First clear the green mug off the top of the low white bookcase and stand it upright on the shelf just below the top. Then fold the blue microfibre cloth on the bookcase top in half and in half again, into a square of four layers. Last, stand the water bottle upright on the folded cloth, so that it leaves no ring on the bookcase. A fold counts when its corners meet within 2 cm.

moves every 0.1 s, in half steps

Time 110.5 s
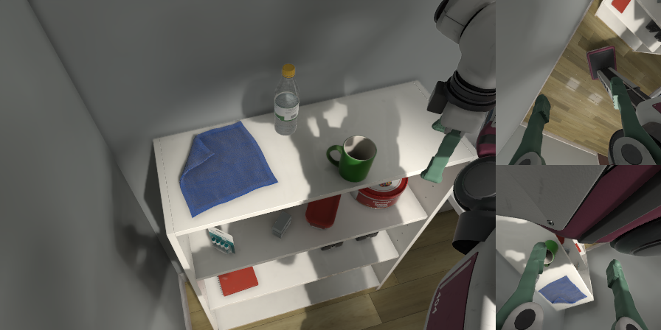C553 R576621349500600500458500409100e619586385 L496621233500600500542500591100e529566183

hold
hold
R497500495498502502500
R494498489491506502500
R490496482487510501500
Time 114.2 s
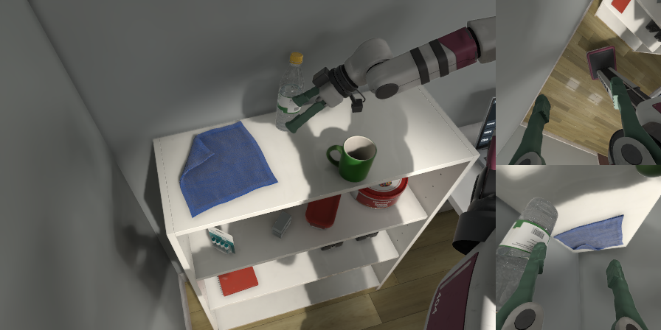C553 R523655408431573502472476407100e615592388 L496621233500600500542500591100e529566183

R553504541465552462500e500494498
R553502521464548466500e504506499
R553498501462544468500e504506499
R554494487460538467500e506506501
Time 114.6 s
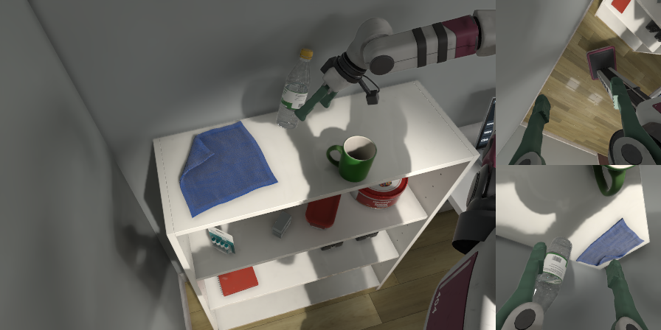C553 R533656412451587500439465429100e616592388 L496621233500600500542500591100e529566183

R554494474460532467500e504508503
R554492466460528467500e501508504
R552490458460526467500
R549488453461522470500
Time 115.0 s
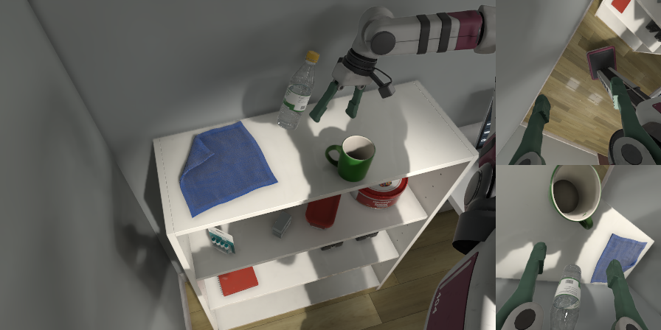C553 R546655403473594477415466461100e617594389 L496621233500600500542500591100e529566183

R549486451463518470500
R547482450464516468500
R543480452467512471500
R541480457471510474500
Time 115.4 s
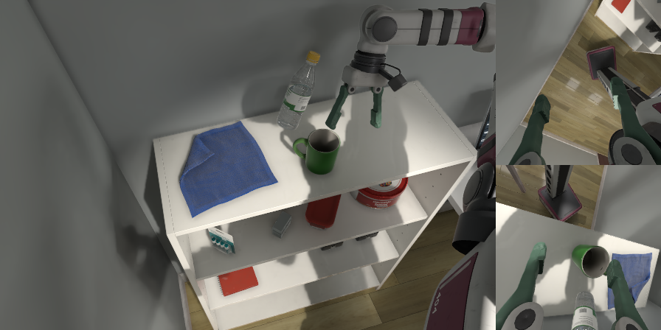C553 R556652392489589456405478480100e617595389 L496621233500600500542500591100e529566183

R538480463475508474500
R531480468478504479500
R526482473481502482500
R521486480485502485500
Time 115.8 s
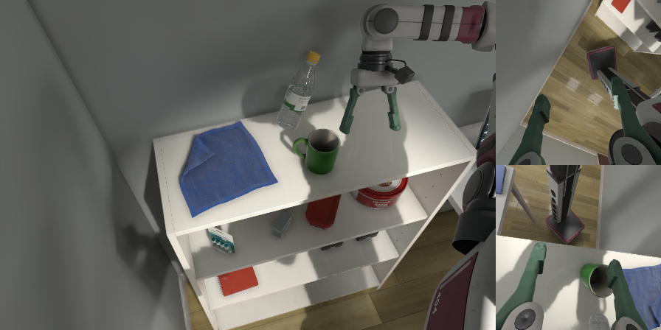C553 R562648386501582442401491486100e617595389 L496621233500600500542500591100e529566183

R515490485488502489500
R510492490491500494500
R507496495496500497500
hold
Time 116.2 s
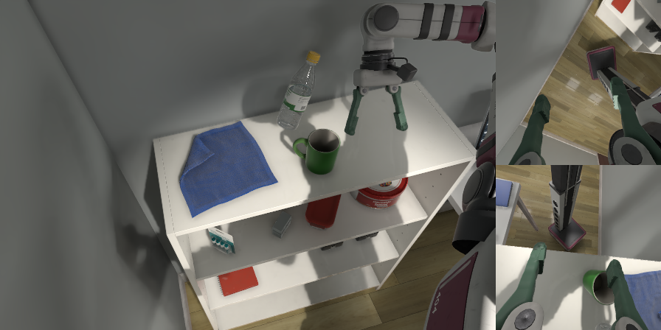C553 R564647384504579438401495487100e617596389 L496621233500600500542500591100e529566183

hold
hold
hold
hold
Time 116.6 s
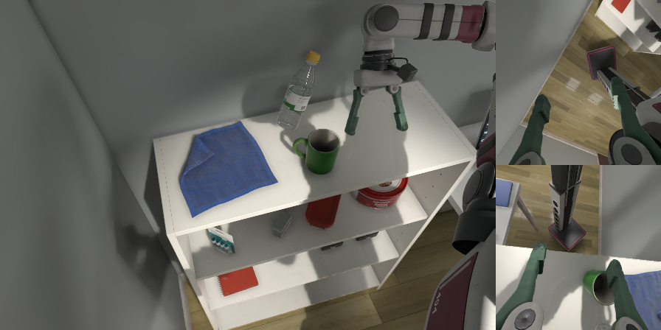C553 R564647384504579438401494487100e617595389 L496621233500600500542500591100e529566183

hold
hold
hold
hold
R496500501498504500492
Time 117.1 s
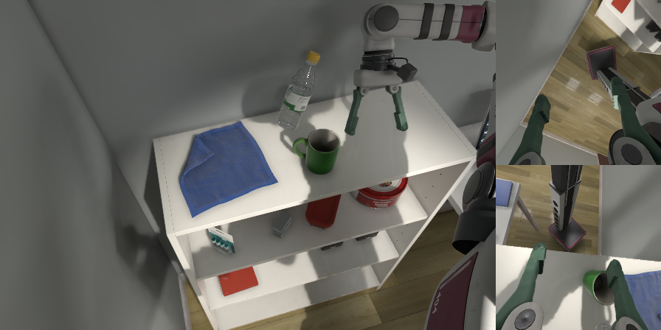C553 R564647384503579438401494487100e617595389 L496621233500600500542500591100e529566183

R489500504498508500484
R482502509496516499500
R475502511494524499468
R467506512492528498500
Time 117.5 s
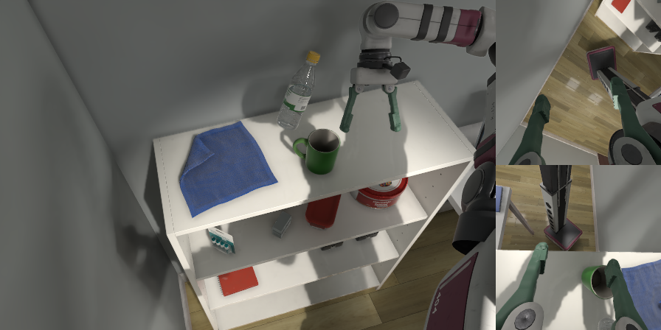C553 R561647385497577436400495499091e617601391 L496621233500600500542500591100e529566183

R461510512490530498462
R459514510490528498500
R462520508490524498466
R469526504492518498500
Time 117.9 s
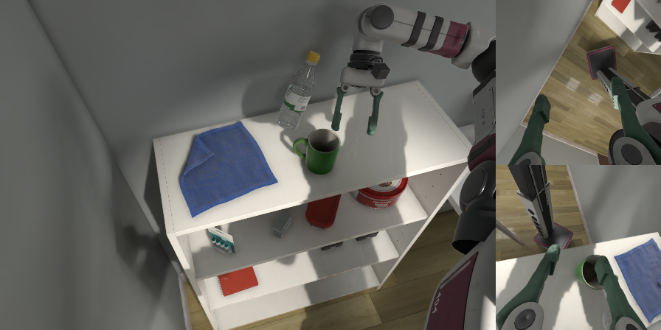C553 R552650388484572432402498520056e614612394 L496621233500600500542500591100e529566183

R477530501494512499500
R485532501
R490534500500502498500
R494538499
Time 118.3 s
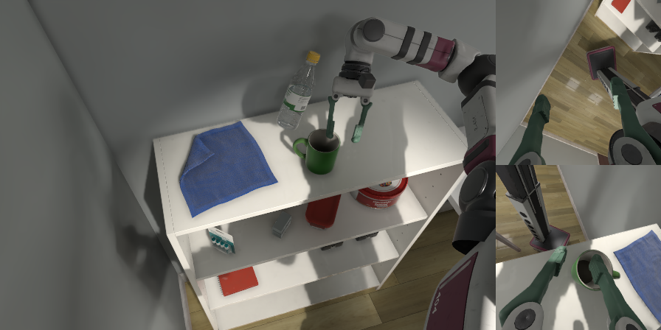C553 R548657388481570431403500526040e612621395 L496621233500600500542500591100e529566183

R496540499
R498536500
R498530500
R498522498
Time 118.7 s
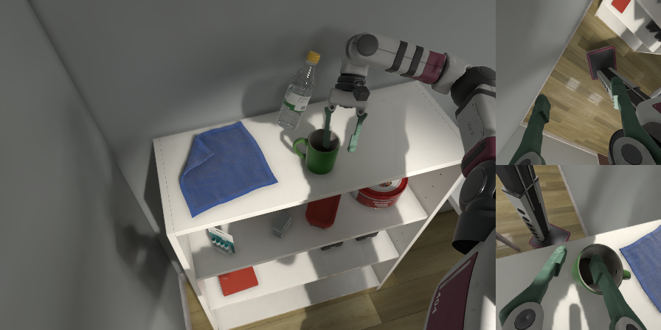C553 R548665388482570431403500526040e611628394 L496621233500600500542500591100e529566183

R500514498
R500506500
hold
hold
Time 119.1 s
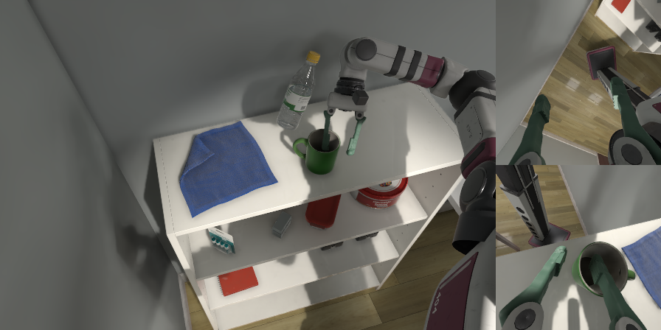C553 R547667388482570431403500526040e611629394 L496621233500600500542500591100e529566183

R500500500500498498484
hold
R500500500500500500500
hold
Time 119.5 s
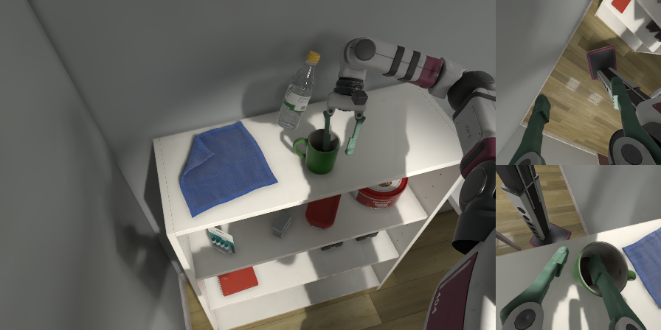C553 R547667388483571431403500525035e611630394 L496621233500600500542500591100e529566183

hold
hold
R500500500500500500485
hold
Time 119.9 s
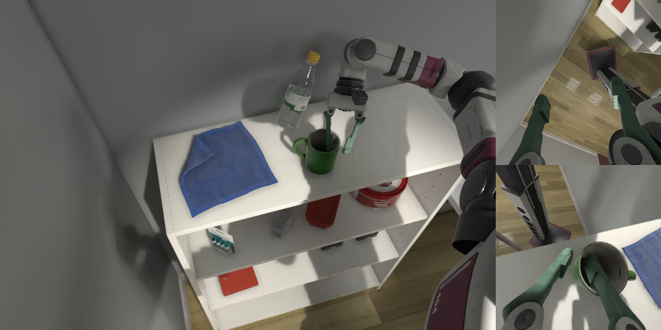C553 R547667388482571431403500525016e611630394 L496621233500600500542500591100e529566183

hold
hold
R500500500500500500492
hold
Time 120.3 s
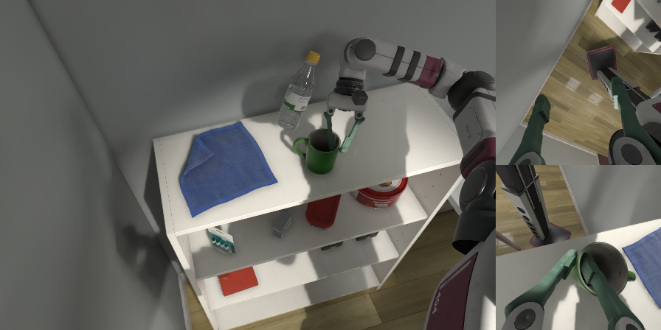C553 R547667388482571431403500525006e611630394 L496621233500600500542500591100e529566183

hold
hold
hold
R500498498
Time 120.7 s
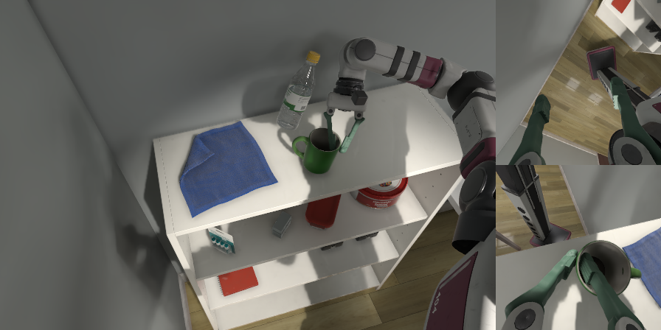C553 R547667388483571431403501525004e611630394 L496621233500600500542500591100e529566183

hold
hold
R500498500
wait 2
R498492498
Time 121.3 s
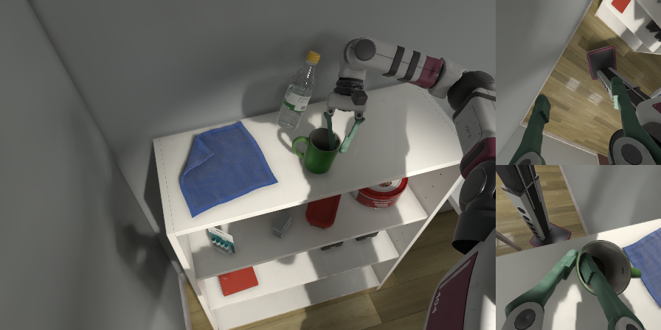C553 R547667388483571431403501525004e611630394 L496621233500600500542500591100e529566183

R495486495
R490478488
R486472479
R479470463500498502500
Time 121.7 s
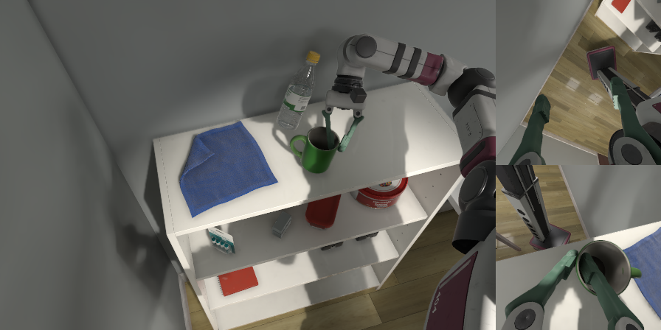C553 R545663385483571432403501525004e610628395 L496621233500600500542500591100e529566183

R474472448500496502500
R471482433500496502500
R469490420500496502500
R473500413500496502500
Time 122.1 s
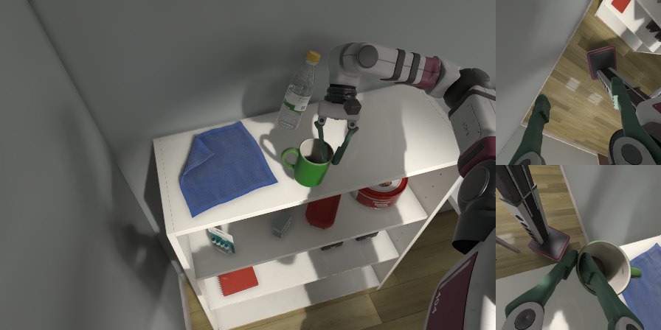C553 R540659373484571431403500522004e608629395 L496621233500600500542500591100e529566183

R478508410
R483518413498498502500
R490524420
R495528436
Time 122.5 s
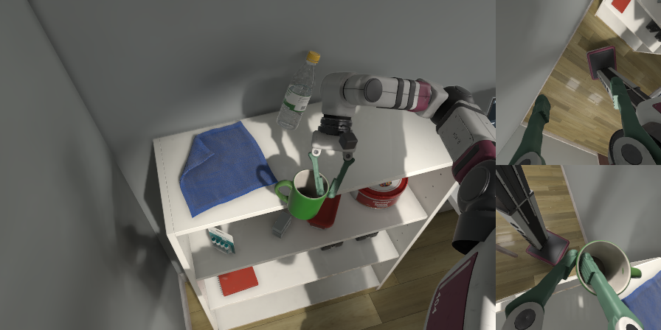C553 R536662354486571431402500520004e603641393 L496621233500600500542500591100e530566183

R498528451500502500500
R501522467
R502516480500502502500
hold
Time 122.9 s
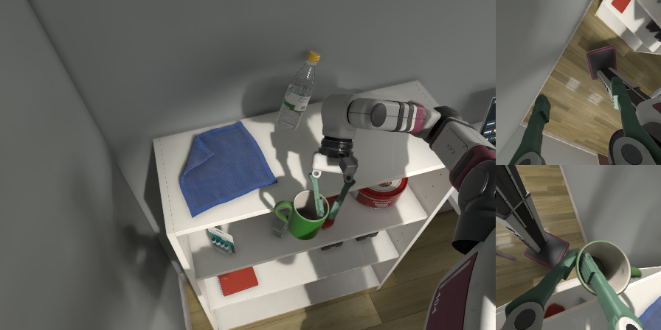C553 R535668344485571431402500521004e602650390 L496621233500600500542500591100e530566183

R502502498
hold
hold
hold
hold
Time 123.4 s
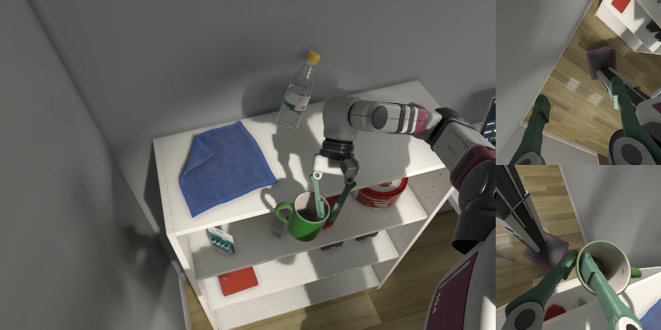C553 R536669344485571431402500521004e602650389 L496621233500600500542500591100e529566183

R499508496500502500500
R500524492500506500500
R500544490500512502500
R499560485500518502500
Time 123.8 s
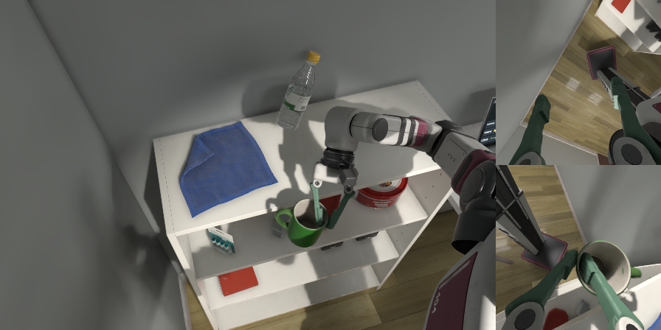C553 R535676342480570432404500528004e604657386 L496621233500600500542500591100e529566183

R498576481502522500500
R498586479502528500500
R496588479500532500500
R494586478502534500500
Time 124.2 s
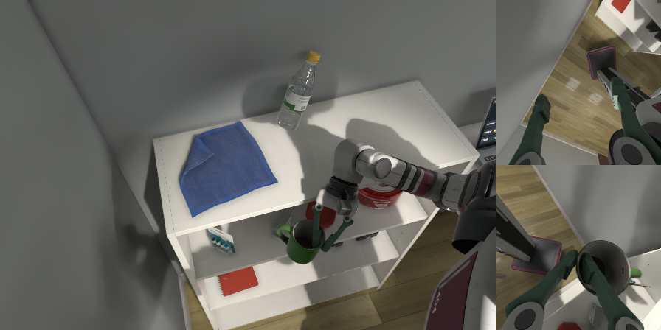C553 R534695338466570437412500548004e610677364 L496621233500600500542500591100e529566183

R490582480502536500500
R486578481502536500500
R483576484502536500500
R480574490502536500500
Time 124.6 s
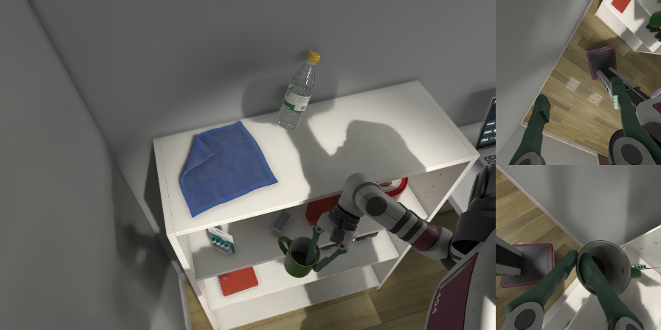C553 R531713334450570449429500570004e609689332 L496621233500600500542500591100e529566183

R471572502500536500500
R464568515500536498500
R456566528502536498500
R449562539504536501500
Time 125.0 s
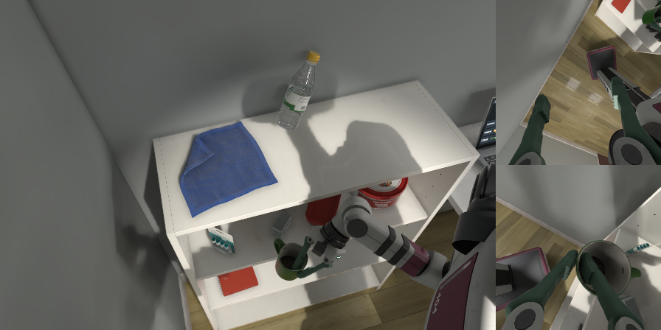C553 R523728338439571464450501587004e604690318 L496621233500600500542500591100e529566183

R439556547504534501500
R433550549502534500500
R428540553502534500500
R428532555502532500500
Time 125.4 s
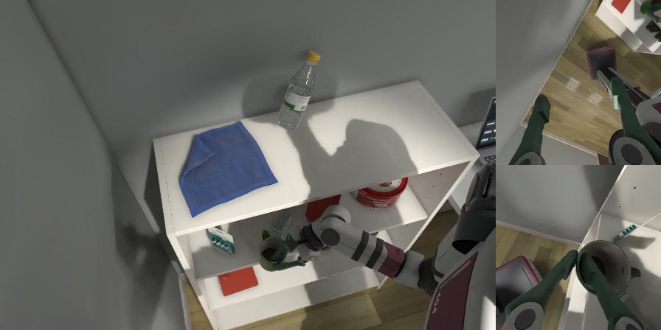C553 R508739348432571480473501596004e595691320 L496621233500600500542500591100e529566183

R429522559502532502500
R434514562504534503500
R447510559504530501500
R461510549502524500500
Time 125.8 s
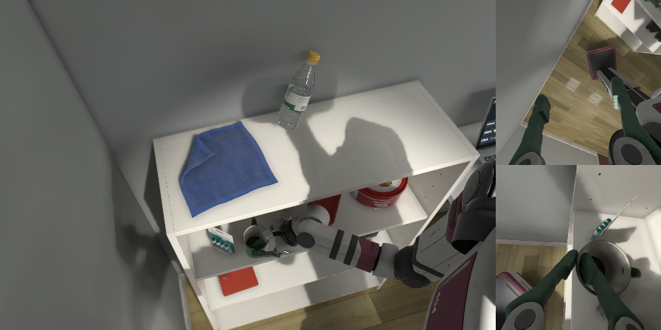C553 R495743360430571496495501600004e584690326 L496621233500600500542500591100e529566183

R476512538502516500500
R487512526502510500500
R493510515
R499508506
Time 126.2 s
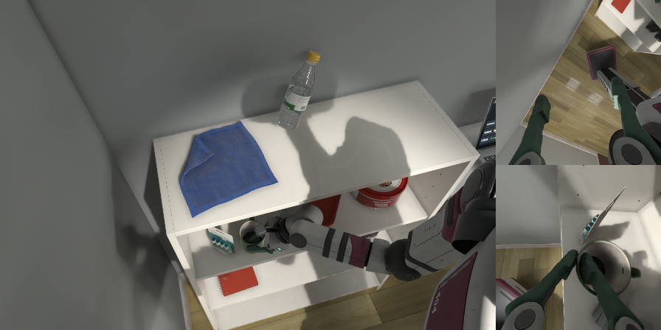C553 R493747365429571501501500600004e580689330 L496621233500600500542500591100e529566183

R500506502
hold
R500500502
hold
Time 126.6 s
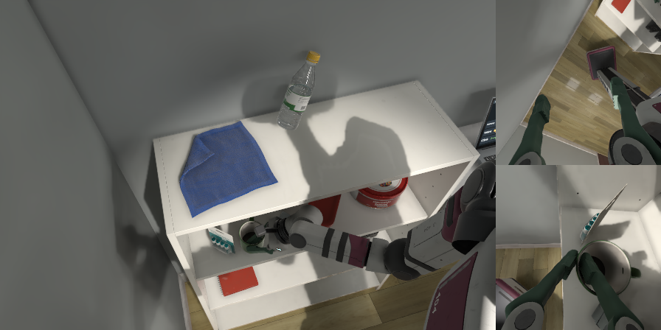C553 R492747365429571501501500600004e579689330 L496621233500600500542500591100e529566183

hold
hold
R500500500500500500514
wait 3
R502500498
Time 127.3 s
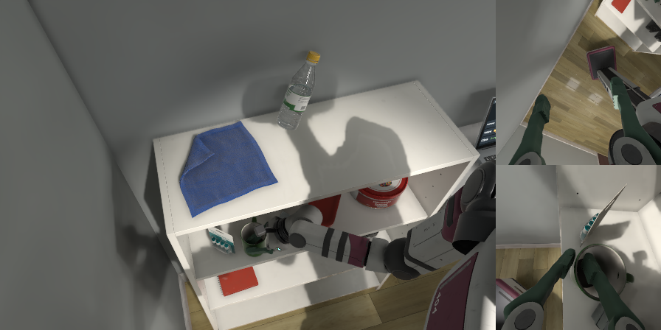C553 R492747365429571501501500600017e579689330 L496621233500600500542500591100e529566183

hold
R500500500500500500512
hold
hold
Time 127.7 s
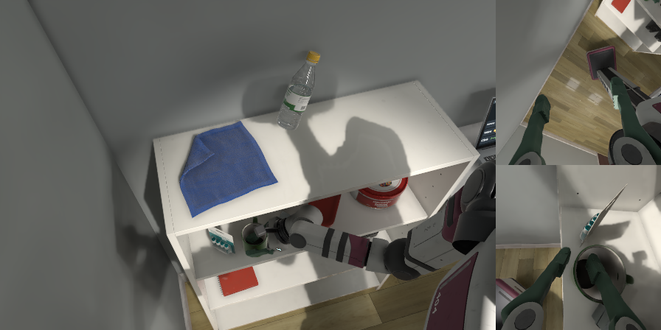C553 R492747365429571501501500600032e579689330 L496621233500600500542500591100e529566183

hold
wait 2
R500496500502500502500
R500490500501500504500
R500480498500500508500
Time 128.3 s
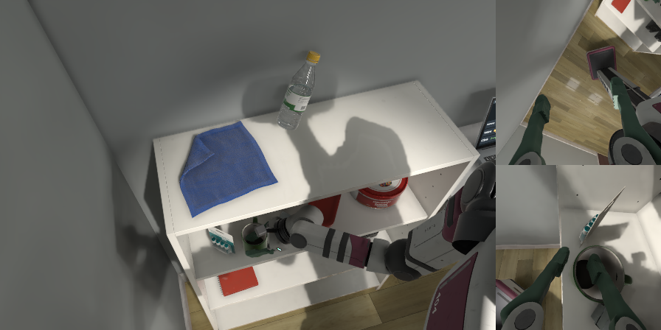C553 R492746365428570501501500600032e580690330 L496621233500600500542500591100e529566183

R499466496500500512500
R503456486498498518500
R509448475496496522500
R518442463493494523500
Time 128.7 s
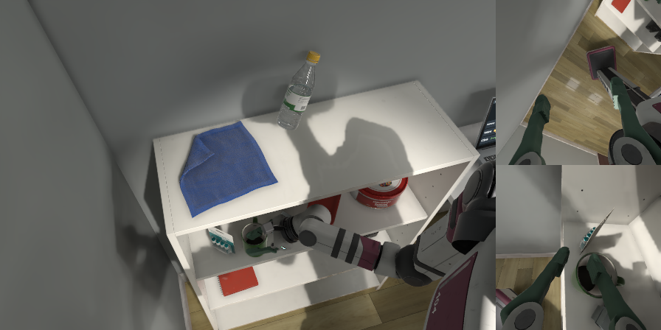C553 R493737362420560499500501600032e586691326 L496621233500600500542500591100e529566183

R524436452491492525500
R527436450489490524500
R524438454487488522500
R517448465490490516500
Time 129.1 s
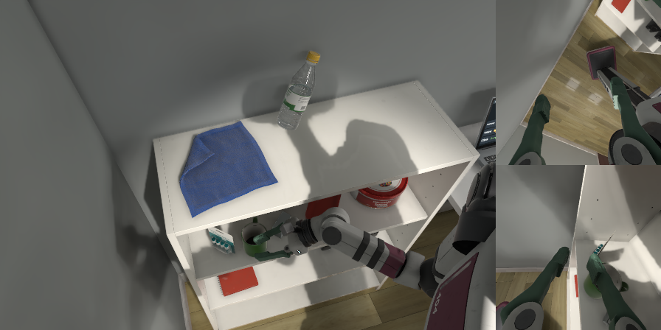C553 R499724352412546490493508599032e596691319 L496621233500600500542500591100e529566183

R511464478494492511500
R504480489496496507500
R503492496497498504500
R500498498
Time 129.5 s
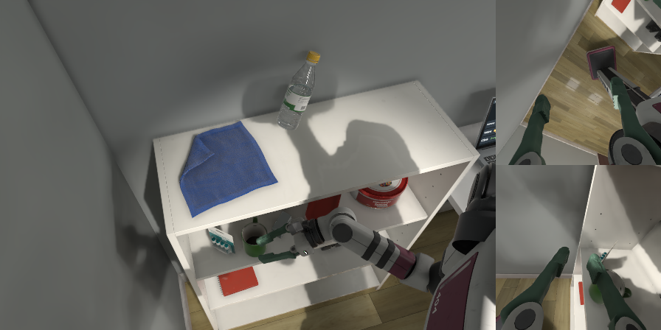C553 R500718349410540486489510599032e599691318 L496621233500600500542500591100e529566183

hold
hold
R503496496502496500505
R504490491504494503509
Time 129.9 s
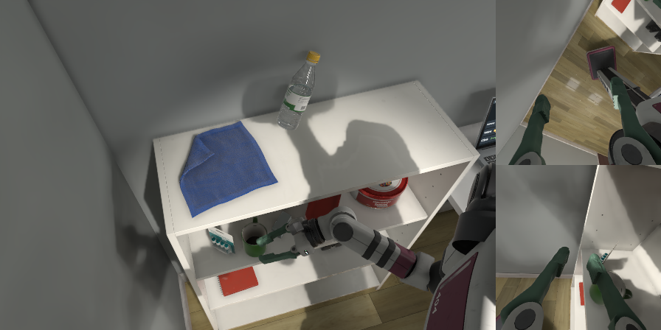C553 R501718348410540484487510599032e599691318 L496621233500600500542500591100e529566183

R507482485507490504500
R508474479511484504514
R512466474515478507500
R512460472518476510511
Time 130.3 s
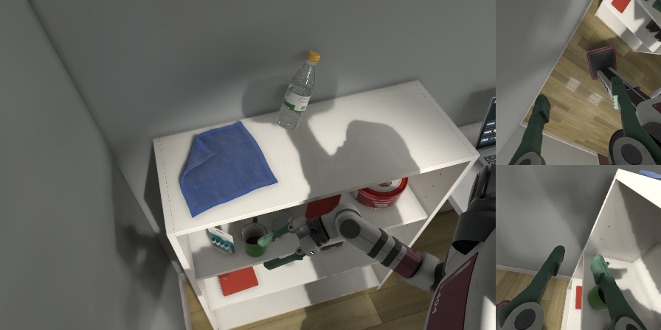C553 R503711343411538477474499597048e601690317 L496621233500600500542500591100e529566183

R510458473521476508500
R505456475523474509505
R501456478525474509500
R497458483527476510505
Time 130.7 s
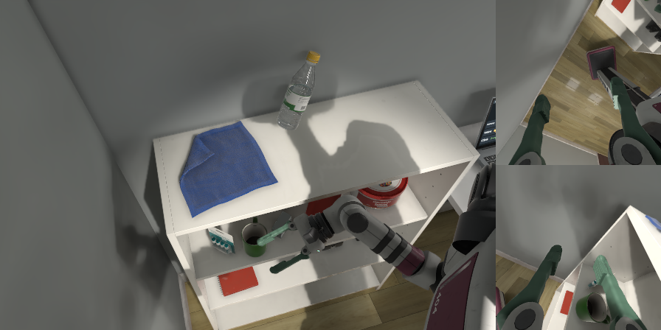C553 R504703338413537468459482590055e600691318 L496621233500600500542500591100e529566183

R494462489527478508500
R491464492527478508504
R488466498529480508500
R485466501529482506505
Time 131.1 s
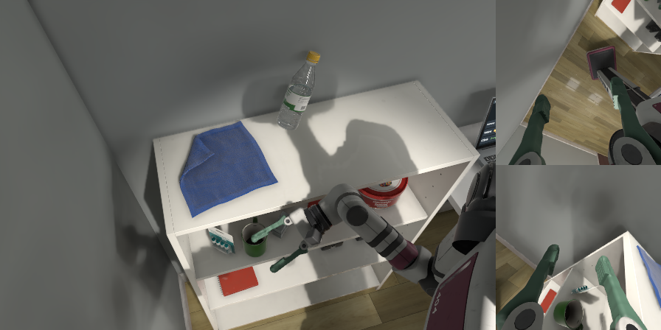C553 R502694336417541462446459574065e595691321 L496621233500600500542500591100e529566183

R483468505530482504500
R482468507532482504505
R482470509531484506500
R482470509529484506505
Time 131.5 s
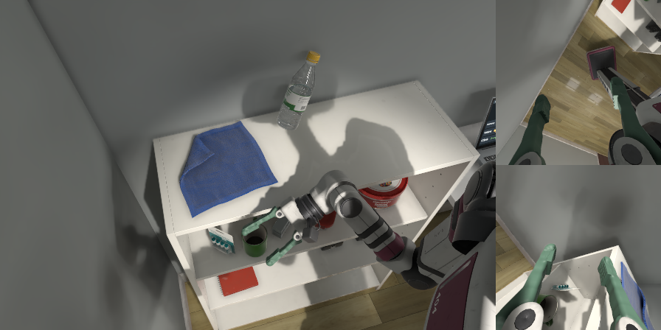C553 R498688338420546462440443557072e587691325 L496621233500600500542500591100e529566183

R482470510530484504500
R482470510532482504505
R482472510532482504500
R482474510532484503505
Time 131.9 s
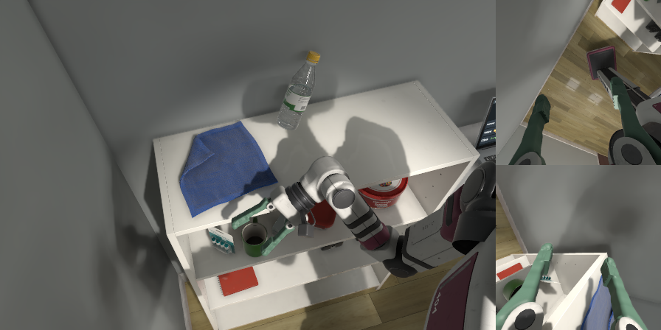C553 R494681340423552463437430533081e578689332 L496621233500600500542500591100e529566183

R482474510532484503500
R483474513530484502505
R483474515530482502500
R485476515528484504500
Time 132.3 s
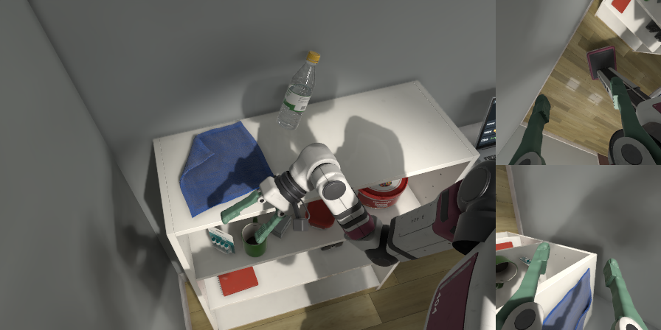C553 R490675343427560467435424504091e568685337 L496621233500600500542500591100e529566183

R490484510518492502500
hold
hold
hold
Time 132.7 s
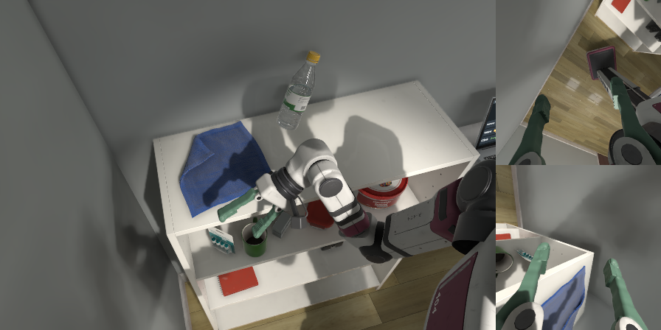C553 R489674344428562469436424498091e565684338 L496621233500600500542500591100e529566183

R494490509514492501504
R486480520526484501508
R482476527532484503500
R483480531533484501509
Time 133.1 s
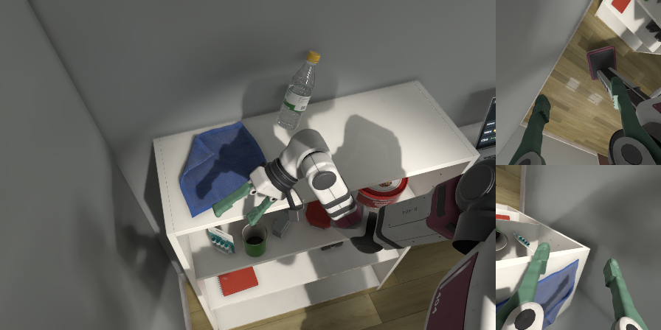C553 R487670347430566473437425480091e560681342 L496621233500600500542500591100e529566183

R485482534533484501500
R485486536533484501500
R486492538531484498500
R488496540531484496500
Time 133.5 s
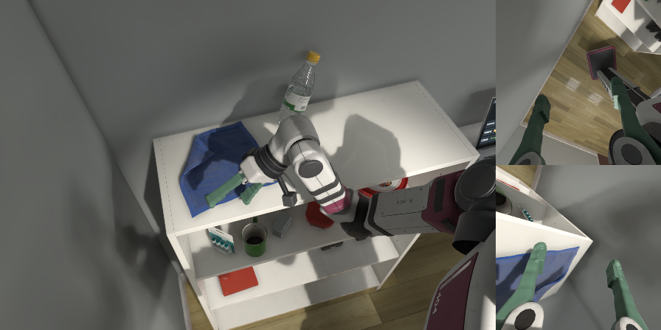C553 R483667356434573482442435452100e555676349 L496621233500600500542500591100e529566183

R489500543531482496500
R489504545530482494500
R491504545528480493500
R493504543528480493500
